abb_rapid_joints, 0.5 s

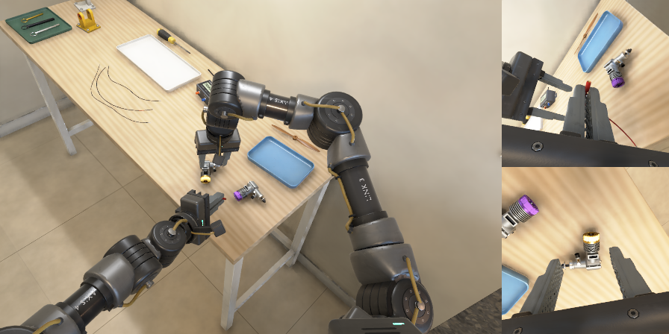R joints 113 38 -109 77 -84 13 162, 621 -377 127, 15 0 -99, 57 82 8, 55. L joints 103 -3 -110 91 -3 -6 -148, 504 -271 174, 13 -92 -36, -33 30 -90, 4. Torso joints 652. Camera 173 109 920, 35 -53 -77, -77 -63 9
T_ROB_R: MoveAbsJ [113.4,38.5,-108.6,76.7,-83.8,13.3,162.4], vmax, fine, tool0;
T_ROB_R: g_MoveTo 54.6;
T_ROB_L: MoveAbsJ [103.0,-2.8,-109.8,90.7,-2.7,-6.0,-147.6], vmax, fine, tool0;
T_ROB_L: g_MoveTo 3.7;
Set_torso [652.0];

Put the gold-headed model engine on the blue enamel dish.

T_ROB_R: MoveAbsJ [111.2,27.7,-123.7,61.0,-77.0,22.1,166.2], vmax, fine, tool0;
T_ROB_L: MoveAbsJ [103.1,-2.8,-109.7,90.8,-2.8,-6.1,-147.5], vmax, fine, tool0;
T_ROB_L: g_MoveTo 0.0;
